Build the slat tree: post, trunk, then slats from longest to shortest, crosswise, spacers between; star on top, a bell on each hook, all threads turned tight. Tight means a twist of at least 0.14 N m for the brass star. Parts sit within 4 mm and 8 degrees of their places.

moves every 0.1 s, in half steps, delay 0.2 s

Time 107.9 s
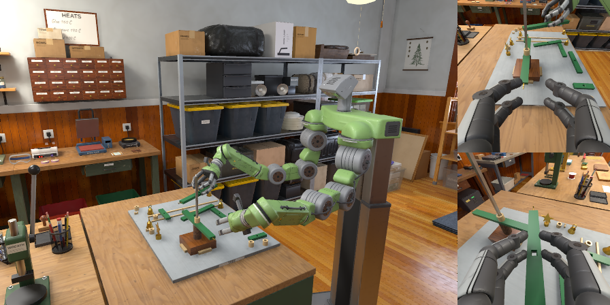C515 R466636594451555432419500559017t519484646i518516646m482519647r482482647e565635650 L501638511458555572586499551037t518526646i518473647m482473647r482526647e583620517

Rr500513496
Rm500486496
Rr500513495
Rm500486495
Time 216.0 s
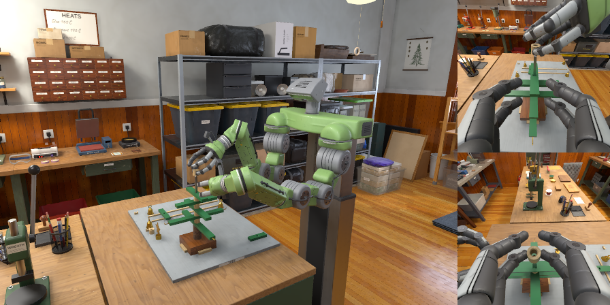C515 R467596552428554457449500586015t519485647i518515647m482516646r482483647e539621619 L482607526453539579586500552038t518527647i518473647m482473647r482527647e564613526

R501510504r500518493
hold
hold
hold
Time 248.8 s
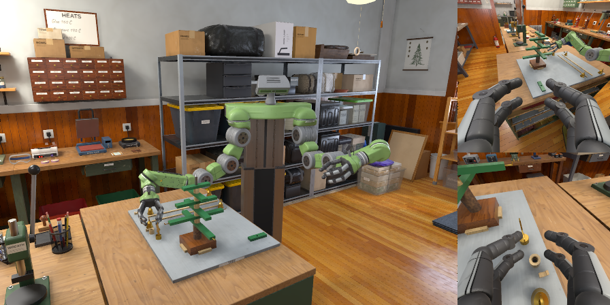C515 R412667577523554419404500473035t518475647i518525646m482525646r482475647e465646664 L605607563409539487485500599038t518527647i518473647m482473647r482527647e637613638

R501532504
R501528504
R503524503
R503516501
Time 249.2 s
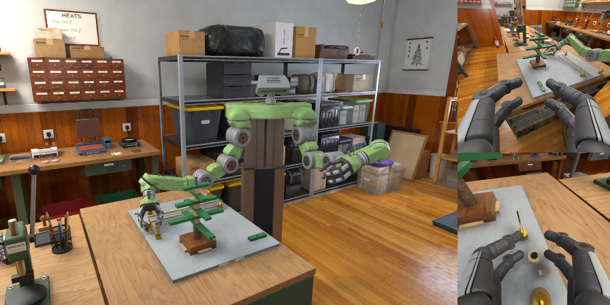C515 R412674577523554419404500473035t518475647i518525646m482525646r482475647e465647664 L605607563409539487485500599038t518527647i518473647m482473647r482527647e637613638

hold
hold
Rt500503500i500498500m500498500r500503500
Rt500505500i500492500m500492500r500505500
Rt500505500i500491500m500495500r500505500
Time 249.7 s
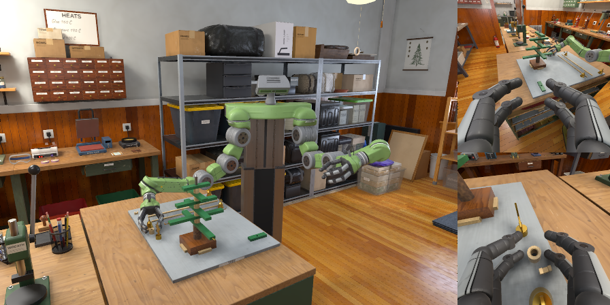C515 R412676577523554419404500473034t518475647i518525646m482525646r482475647e465648664 L605607563409539487485500599038t518527647i518473647m482473647r482527647e637613638

Rt500505500i500496500m500495500r500505500
Rt500505500i500496500m500495500r500505500
Rt500502500i500500501m500498500r500502500
Rt500503498i500494498m500495498r500505498
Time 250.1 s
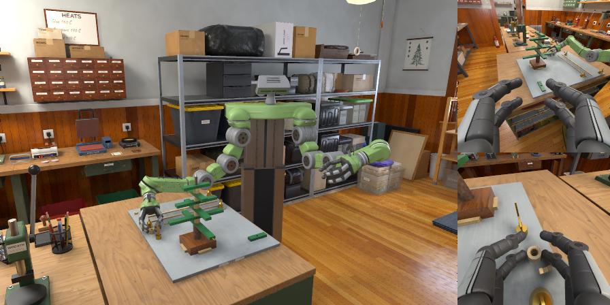C515 R412676577523554419404500473020t518482647i518518646m482519647r482481647e465648664 L605607563409539487485500599038t518527647i518473647m482473647r482527647e637613638

Rt500506497i500489496m500490496r500510496
Rt500509496i500485494m500485494r500515494
Rt500507498i500490496m500486495r500514495
Rt500503499
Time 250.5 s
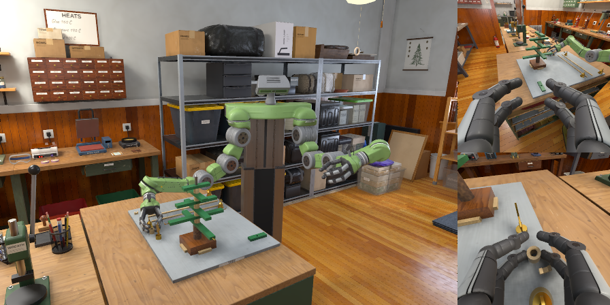C515 R412676577523554419404500473003t518489644i518508643m482517646r482483646e465648664 L605607563409539487485500599038t518527647i518473647m482473647r482527647e637613638

hold
Rt500495502i500507503m500496499r500504499
Rt500496502i500506503m500495499r500505499
Rt500501500i500499500m500489496r500511496
R501494502t500505498i500494497m500486495r500514495
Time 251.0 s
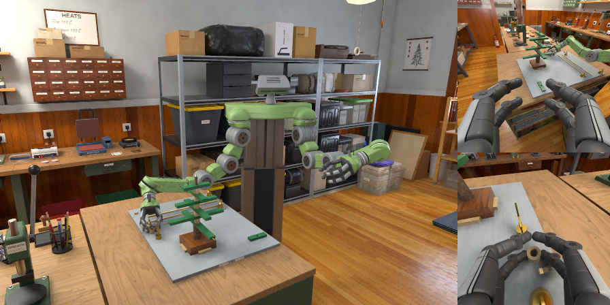C515 R412676577523554419404500473003t518489644i518507643m482517646r482483646e465648664 L605607563409539487485500599038t518527647i518473647m482473647r482527647e637613638

R501474504i500493497
R505448503t500494503i500509504m500499501r500502501e497496497 Le499496498
R514424497
R526410489m500498501
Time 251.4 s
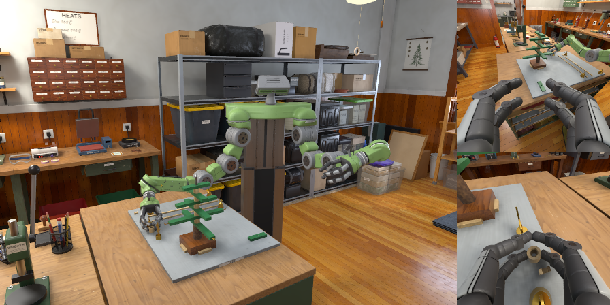C515 R412673577523554419404500473000t518491643i518505642m482517646r482483646e465648664 L605607563409539487485500599038t518527647i518473647m482473647r482527647e637613638

R543402483i500504501m500496499r500503500
R558406478
R563406474m500495498r500504499
R563406474
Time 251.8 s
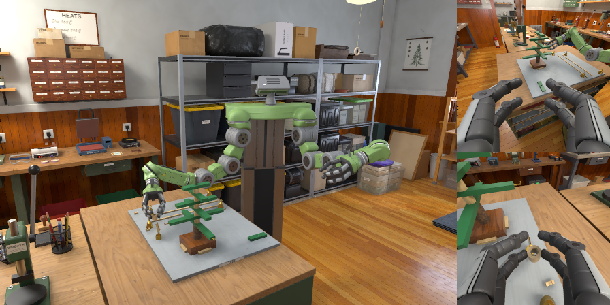C515 R420652573522554419404500474015t518484647i518515647m482518648r482482648e468644662 L605607563409539487485500599038t518527647i518473647m482473647r482527647e637613638

R563408474r500505498
R563406474m500495498
R563406474r500506498
R561406475m500494498r500506498
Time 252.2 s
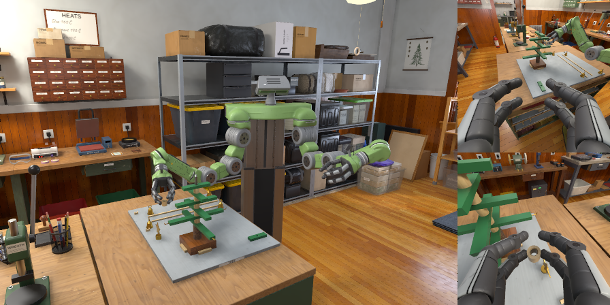C515 R432635568522555419404500474015t518484647i518515647m482517647r482483648e470641659 L605607563409539487485500599038t518527647i518473647m482473647r482527647e637613638

R561406475
R564406476r500507498
R564406476m500493498r500507497
R561406475
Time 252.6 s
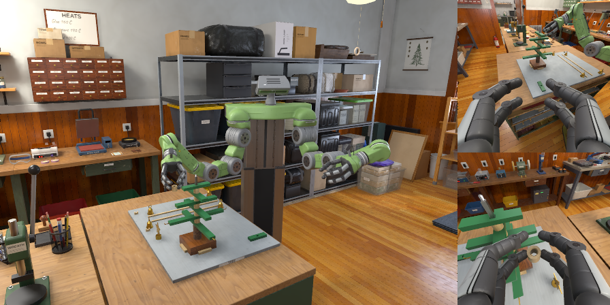C515 R445615562522554419404500473015t518484647i518515647m482517647r482483647e473632653 L605607563409539487485500599038t518527647i518473647m482473647r482527647e637613638

R561408475r500507497
R562412477m500492498
R564438476m500492497r500508497
R560470478r500508498
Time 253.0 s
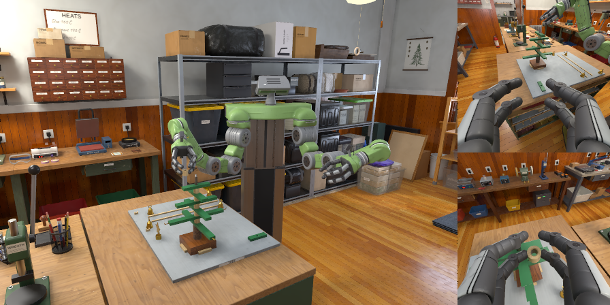C515 R458595555523555419404500473015t518484647i518515647m482517647r482483647e475621646 L605607563409539487485500599038t518527647i518473647m482473647r482527647e637613638

R540504487m500491497
R518524496
R504520501m500491497r500509497
hold
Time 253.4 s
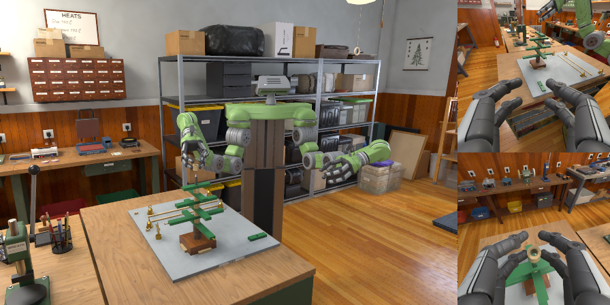C515 R468592551522555419404500473015t518484647i518515646m482517647r482483647e481618642 L605607563409539487485500599038t518527647i518473647m482473647r482527647e637613639

R501498504m500490497
hold
Rr500510497
hold
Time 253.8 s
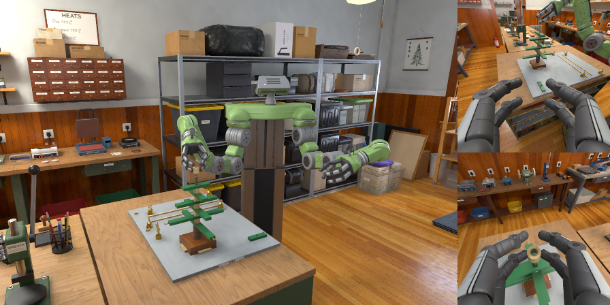C515 R468593551523554419404500473015t518484647i518515646m482517647r482483647e481619642 L605607563409539487485500599038t518527647i518473647m482473647r482527647e637613639

Rm500489496
hold
R499500504r500511496
R499502504
R501506504
R501508504m500488496
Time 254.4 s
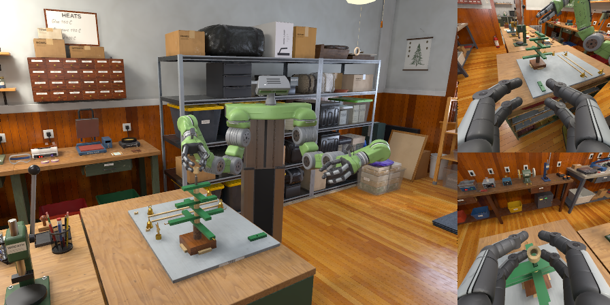C515 R468594551523554419404500473015t518484647i518515646m482517647r482483647e481619642 L605607563409539487485500599038t518527647i518473647m482473647r482527647e637613639

R501508502r500512496
R501508502
R501510504
R501510504
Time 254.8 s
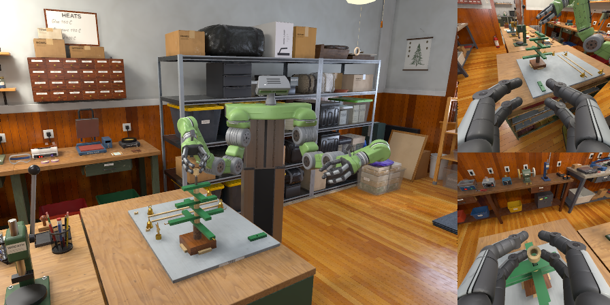C515 R468595551523554419404500473015t518484647i518515646m482517647r482483647e481620642 L605607563409539487485500599038t518527647i518473647m482473647r482527647e637613639

R501508502m500487495
R501508502r500513496
R501506504
Rr500513495
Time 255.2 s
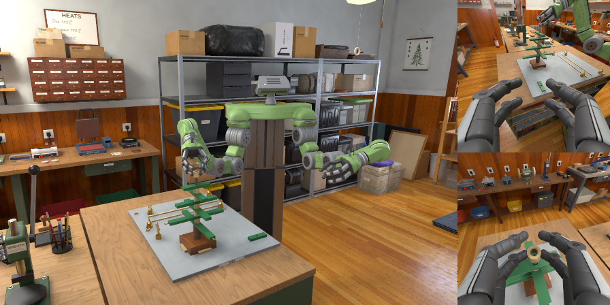C515 R468598551523554419404500473015t518484647i518515646m482517647r482483647e482622643 L605607563409539487485500599038t518527647i518473647m482473647r482527647e637613639

hold
Rm500486495
Rt500502500i500499500m500491497r500509497
R501512502t500502499i500498499m500494498r500506498
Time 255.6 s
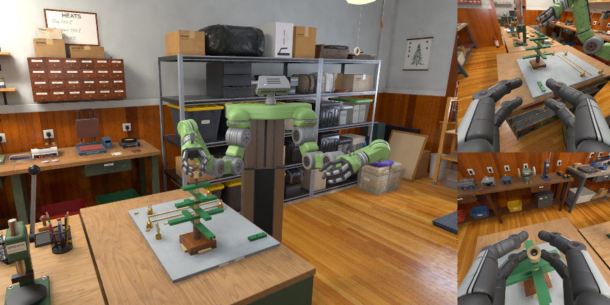C515 R468598551523554419404500473015t518484647i518515646m482517647r482483647e482623643 L605607563409539487485500599038t518527647i518473647m482473647r482527647e637613639

R501530502t500505498i500493498m500491497r500509497
R501536502t500508497i500488496m500486495r500514495
R499532503t500508497i500487495m500483494r500517494
R499520503t500502498i500495497m500488495r500513495
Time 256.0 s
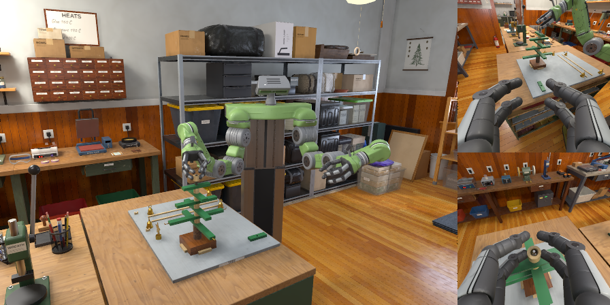C515 R468604551523554419404500473004t518490645i518509645m482517647r482483647e483626645 L605607563409539487485500599038t518527647i518473647m482473647r482527647e637613639

Rt500491501i500509501m500498498r500502498
Rt500484503i500519504m500507500r500493500
Rt500485503i500519504m500508500r500491500
Rm500509500r500491500
